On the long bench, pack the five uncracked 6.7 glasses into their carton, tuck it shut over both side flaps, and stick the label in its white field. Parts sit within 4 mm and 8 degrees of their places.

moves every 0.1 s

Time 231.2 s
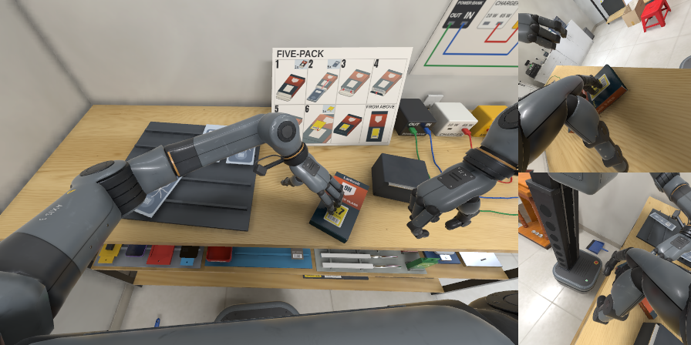C554 R587601284520593469402518493023t517519608i526573609m506543575r487540567e610504234 L534626319508599511417500555096t517528615i531380614m506379616r480378612e433582296 E496553

L500510501
L499511500
L498513500
L499512500
hold
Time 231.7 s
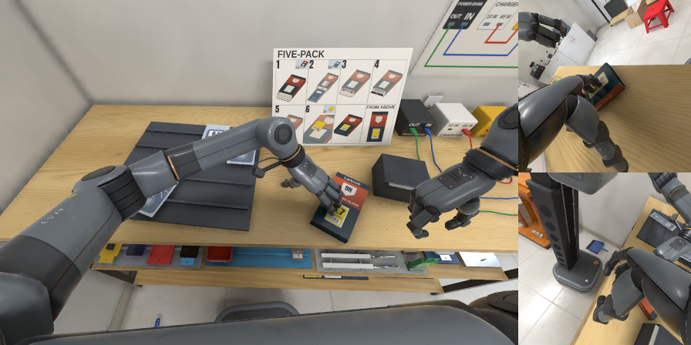C554 R588601284520593469402519493023t517519608i526573609m506543575r487540567e610504234 L535628319511599509417504555096t517528615i531377613m506376614r480378612e433584295 E496553

Li500503503m500503503
Li500504503m500504503
hold
Li499505502m500505503
L500508500
L500503500i499506502m500505503
L500497500i499505503m500505503
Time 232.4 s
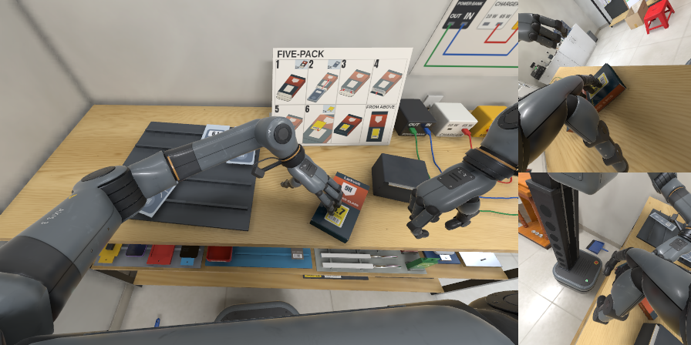C554 R588601284520593469402519493023t517519608i526573609m506543575r487540567e610504234 L535628319511599509417504555096t517529614i531379614m506377615r480378612e433584295 E496553

L500493500m500505503
L502491499502501502500i500503502
L507492495i500501501m500499500
L511496492i500498499m500497498
L511502492i500497498m500497498
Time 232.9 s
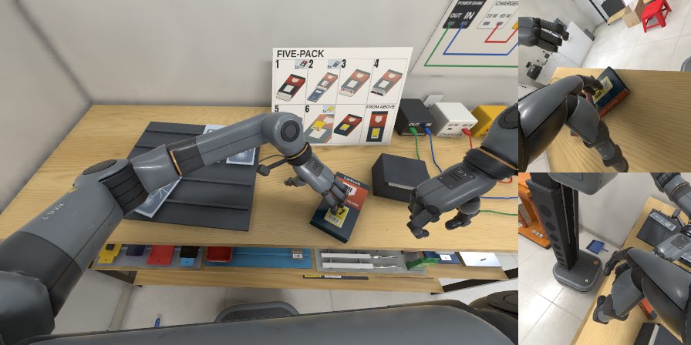C554 R588601284520593469402519493023t517519608i526573609m506543575r487540567e610504234 L537625317509599511417501556096t517528615i530382616m506380617r480378612e435581297 E496553

L508506495
L504509497
L501511499
L499511500
L498513500
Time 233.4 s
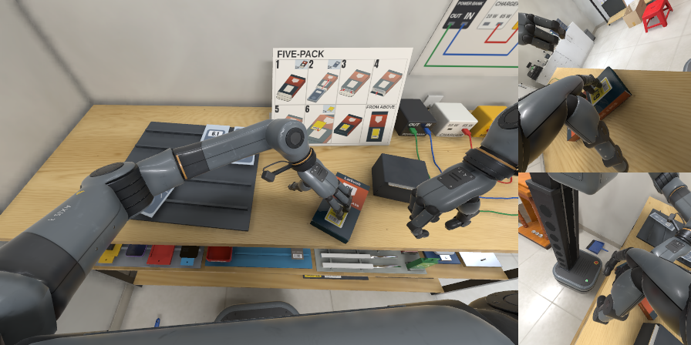C554 R588601284520593469402519493023t517519608i526573609m506543575r487540567e610504234 L540628316510599510417503556096t517528615i531379613m506377615r480378612e437583296 E496553

L499512500i500501501
hold
Li500503502m500503502
hold
Lm500504502
Li500504503m500504503
Rt500497500i500503500 L500508500i499505503
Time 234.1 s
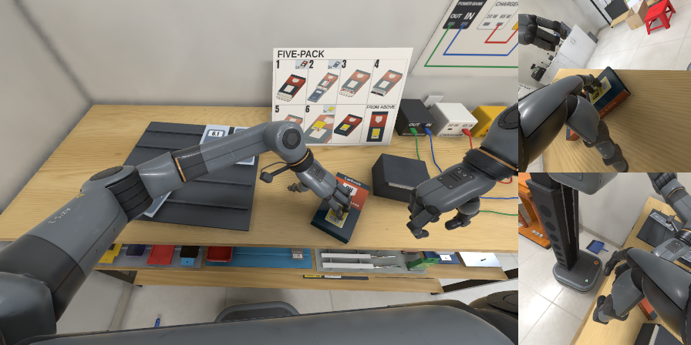C554 R588601284520593469402519493023t517519608i526573609m506543575r487540567e610504234 L540628316513599509417505556096t517529614i531377613m506376614r480378612e436584296 E496553

Rt500492505i500509505 L500502500m500505503
Rt500487511i501514512 L499494500m500505503
Rt500484514i501516514 L497486501i500504502
Rt500482510i501513509 L494477502m500501501
Rt500484504i501515503 L487467504i500499499m500498499
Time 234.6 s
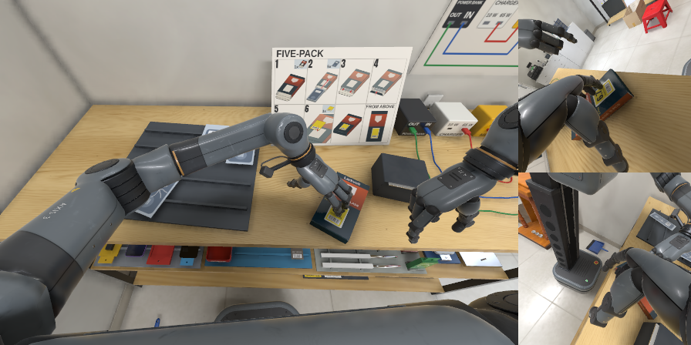C554 R587601284520593469402518493052t516500623i528593624m506543575r487540567e610504233 L538622316509599511417502556096t517528615i530382616m506381617r480378612e435580297 E496553

Rt501488500i501512500 L480461506i500497499m500497498
Rt501493498 L477458507i500497499
Rt500496499 L478460507
L483468506
L489477504
